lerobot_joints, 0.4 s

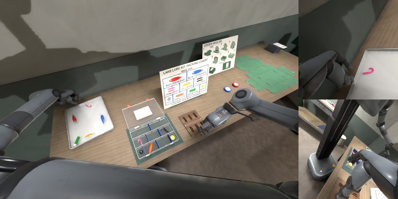R joints 33 84 -66 92 -54 73 59, 376 -300 155, -6 5 -100, -50 86 7, 96, tips 17 -13 122, 29 105 124, 6 107 125, -13 40 66. L joints 1 66 -14 75 85 -32 -20, 520 586 85, 7 -3 -100, -100 4 -7, 8, tips 16 -29 124, 25 -63 125, 6 -44 75, -13 -40 67. Torso joints 803. Base. Head 6 54. Camera 123 8 728, 58 6 -81, 10 -99 0
{"right_j1.pos": 33.3, "right_j2.pos": 83.6, "right_j3.pos": -65.7, "right_j4.pos": 92.4, "right_j5.pos": -53.5, "right_j6.pos": 73.4, "right_j7.pos": 59.3, "right_grip.pos": 100, "right_thumb_x.pos": 17.0, "right_thumb_y.pos": -13.1, "right_thumb_z.pos": 121.7, "right_index_x.pos": 28.9, "right_index_y.pos": 104.6, "right_index_z.pos": 124.0, "right_middle_x.pos": 5.6, "right_middle_y.pos": 106.9, "right_middle_z.pos": 124.8, "right_ring_x.pos": -13.1, "right_ring_y.pos": 40.1, "right_ring_z.pos": 66.4, "left_j1.pos": 1.0, "left_j2.pos": 65.7, "left_j3.pos": -14.3, "left_j4.pos": 74.9, "left_j5.pos": 84.6, "left_j6.pos": -32.5, "left_j7.pos": -20.3, "left_grip.pos": 8, "left_thumb_x.pos": 16.5, "left_thumb_y.pos": -29.2, "left_thumb_z.pos": 123.8, "left_index_x.pos": 25.0, "left_index_y.pos": -63.2, "left_index_z.pos": 124.9, "left_middle_x.pos": 5.6, "left_middle_y.pos": -43.9, "left_middle_z.pos": 74.8, "left_ring_x.pos": -13.1, "left_ring_y.pos": -40.2, "left_ring_z.pos": 66.5, "t1.pos": 803.3, "forward.pos": 0.0, "left.pos": 0.0, "turn_left.pos": 0.0, "pan.pos": 6.0, "tilt.pos": 54.2}

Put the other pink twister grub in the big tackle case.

{"right_j1.pos": 33.3, "right_j2.pos": 83.6, "right_j3.pos": -65.7, "right_j4.pos": 92.4, "right_j5.pos": -53.5, "right_j6.pos": 73.5, "right_j7.pos": 59.3, "right_grip.pos": 100, "right_thumb_x.pos": 17.3, "right_thumb_y.pos": -12.9, "right_thumb_z.pos": 121.6, "right_index_x.pos": 29.5, "right_index_y.pos": 106.1, "right_index_z.pos": 122.9, "right_middle_x.pos": 5.6, "right_middle_y.pos": 107.1, "right_middle_z.pos": 124.8, "right_ring_x.pos": -13.1, "right_ring_y.pos": 40.2, "right_ring_z.pos": 66.4, "left_j1.pos": 1.1, "left_j2.pos": 64.8, "left_j3.pos": -15.0, "left_j4.pos": 75.2, "left_j5.pos": 83.6, "left_j6.pos": -31.4, "left_j7.pos": -20.2, "left_grip.pos": 5, "left_thumb_x.pos": 17.5, "left_thumb_y.pos": -33.2, "left_thumb_z.pos": 122.8, "left_index_x.pos": 25.0, "left_index_y.pos": -61.2, "left_index_z.pos": 123.9, "left_middle_x.pos": 5.6, "left_middle_y.pos": -43.9, "left_middle_z.pos": 74.9, "left_ring_x.pos": -13.1, "left_ring_y.pos": -40.2, "left_ring_z.pos": 66.4, "t1.pos": 803.3, "forward.pos": 0.1, "left.pos": 0.0, "turn_left.pos": 0.0, "pan.pos": 6.0, "tilt.pos": 54.2}
